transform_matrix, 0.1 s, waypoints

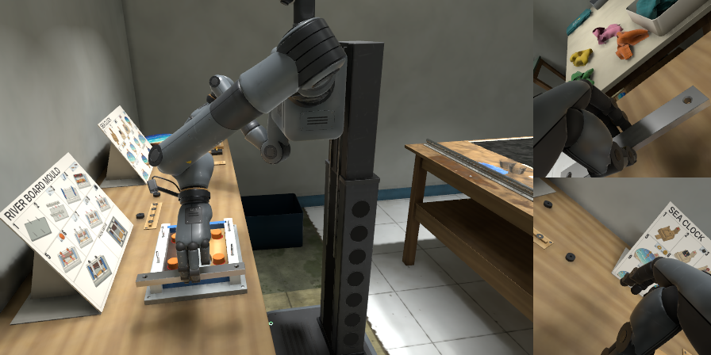R 373 -403 196, 0 0 -100, 100 0 0, 96, tips 17 -13 122, 29 106 123, 6 107 125, -18 107 121. L 392 451 134, 1 0 -100, 1 -100 0, 19, tips 15 -28 123, 25 -63 125, 6 -64 124, -13 -42 57. Base. Camera 327 1125 590, -13 -92 -36, -99 15 -2
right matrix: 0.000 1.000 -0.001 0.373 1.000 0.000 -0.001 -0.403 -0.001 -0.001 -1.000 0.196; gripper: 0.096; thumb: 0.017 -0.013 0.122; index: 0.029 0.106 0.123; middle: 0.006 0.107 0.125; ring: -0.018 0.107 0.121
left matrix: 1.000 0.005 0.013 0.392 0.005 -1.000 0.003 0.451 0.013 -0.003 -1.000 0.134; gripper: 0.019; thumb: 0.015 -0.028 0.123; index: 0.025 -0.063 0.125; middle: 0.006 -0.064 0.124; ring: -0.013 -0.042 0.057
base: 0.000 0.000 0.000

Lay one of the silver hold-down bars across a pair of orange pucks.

right matrix: 0.000 1.000 0.000 0.373 1.000 0.000 0.000 -0.403 0.000 0.000 -1.000 0.195
left matrix: 0.999 0.034 0.003 0.394 0.034 -0.999 0.001 0.314 0.003 -0.001 -1.000 0.132; gripper: 0.005; thumb: 0.022 -0.067 0.105; index: 0.023 -0.041 0.116; middle: 0.006 -0.046 0.115
